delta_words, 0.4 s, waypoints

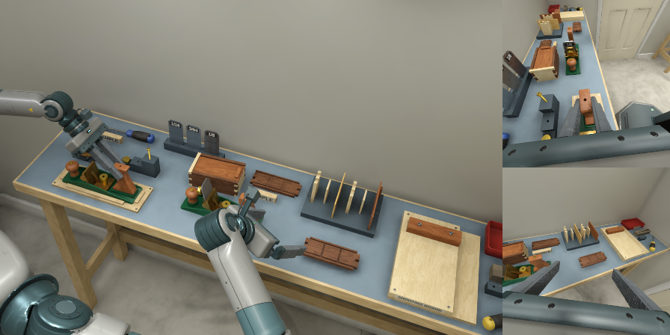R 108 963 718, 55 67 50, 67 0 -74, 128. L -343 1100 1027, 64 71 -29, -34 -8 -94, 24. Base. Camera 1200, 3 72 69, 100 -4 0

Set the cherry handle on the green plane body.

R right 0 L left 2 down 1 away 3 tipaway 2 close 24 B500500500
